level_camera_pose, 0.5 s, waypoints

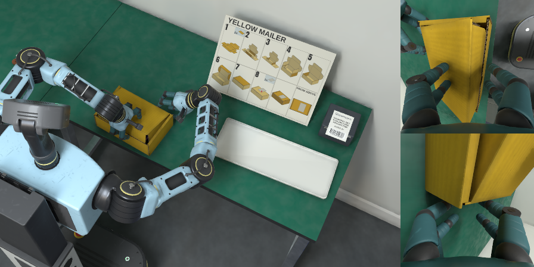R -64 1651 1098, -71 67 22, -64 -74 19, 34, tips 18 -25 131, 19 26 131, -19 25 131, -19 -25 131. L -185 1582 980, 19 93 32, -48 37 -80, 66, tips 18 42 131, 19 -40 131, -19 -40 131, -19 42 131. Base. Camera 1692, 4 86 51, 100 -4 0
R484913525429567522436426519034t500500500i500500500m500500500r500500500 L454896495519593532452537420066t500500500i500500500m500500500r500500500 B500500500

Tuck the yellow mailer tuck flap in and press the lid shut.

R484913525429567522436426519036i500502500 L452901493512597519450523417064t501499500m500500499r500498500
